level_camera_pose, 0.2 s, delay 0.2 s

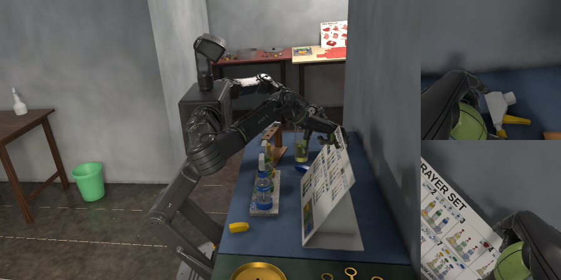R 305 535 1029, 11 99 1, 99 -11 3, 64, tips 15 -7 124, 15 100 125, 6 43 74, -10 40 66, -22 39 59. L 559 819 1593, 0 83 -56, -100 0 1, 49, tips 15 -2 125, 15 -89 126, 6 -44 67, -10 -40 59, -21 -40 53. Base. Camera 1642, -5 41 91, 99 11 0
R576634507511599501599489503064t500500500i500500500m500500500r500500500l500500500 L640705648500583444400500501049t500500500i500500500m500500500r500500500l500500500 B500500500

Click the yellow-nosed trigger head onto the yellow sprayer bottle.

Rt501499500r500501499 L640691648500583444400500501034t503457493i504543491m500499496r499498497l500499499
